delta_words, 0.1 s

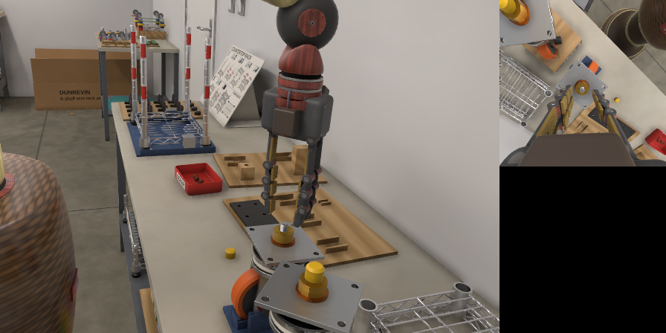R 80 320 638, 0 100 0, -88 0 47, 43. Base. Camera 542, 3 38 93, 100 -7 0

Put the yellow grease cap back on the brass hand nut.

R left 11 up 19 away 22 ccw 8 B500500500
